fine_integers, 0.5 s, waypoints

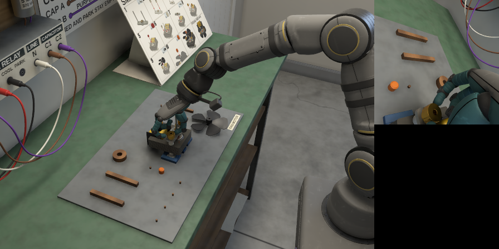R 519 -91 934, -4 1 -100, 87 49 -2, 12, tips 12 22 90, 18 56 92, 6 37 59. Base. Camera 296 652 1608, 18 -75 -63, -96 -26 3
51950,-9075,93352,-15671,-26793,87,1220,1249,2184,9033,1785,5593,9159,559,3733,5912,0,0,0

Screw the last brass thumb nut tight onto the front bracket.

51979,-9093,93394,-15681,-26794,103,0,882,3243,8933,2149,4419,8963,559,3733,5835,63,59,4
